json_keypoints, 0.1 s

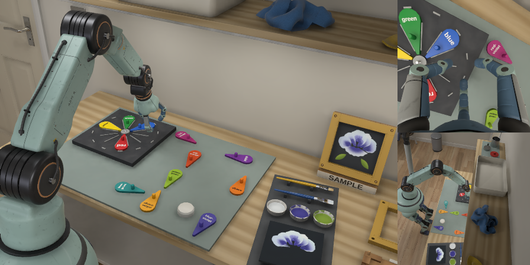R 614 128 99, 36 8 -93, -7 -99 -11, 49, tips 0 -32 146, 28 16 147, -28 16 146. Base. Camera -471 -698 912, 73 42 -54, 50 -86 1
{"arm": {"points": [570.3, 118.6, 210.1, 615.9, 161.7, 102.2, 611.2, 93.7, 94.8], "thumb": [0.0, -32.4, 146.4], "index": [28.0, 15.9, 146.7], "middle": [-27.8, 16.1, 146.5]}, "base": [0.0, 0.0, 0.000]}

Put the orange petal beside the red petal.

{"arm": {"points": [556.6, 62.1, 209.5, 608.4, 101.3, 103.0, 601.1, 33.7, 96.4], "thumb": [0.0, -32.0, 146.1], "index": [27.9, 15.7, 146.1], "middle": [-28.0, 16.4, 146.6]}, "base": [-0.2, 0.2, 0.000]}
